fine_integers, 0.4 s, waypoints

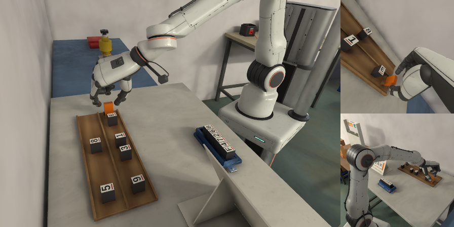R 634 -285 910, -4 -38 -92, 94 -33 10, 23, tips 21 35 176, 22 99 178, 9 61 105, -14 57 94, -31 55 85. Base. Camera 966 332 1316, -61 -58 -54, -72 69 7
63362,-28476,90955,23183,16018,-3675,2342,2098,3521,17610,2169,9863,17756,888,6125,10465,-1392,5717,9396,-3052,5524,8475,0,0,0

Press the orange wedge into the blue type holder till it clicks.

63358,-28572,89731,23158,16012,-3646,1092,2098,4531,17710,2169,8863,17856,874,6148,10504,-1394,5720,9414,-2998,5519,8404,-2,-3,1
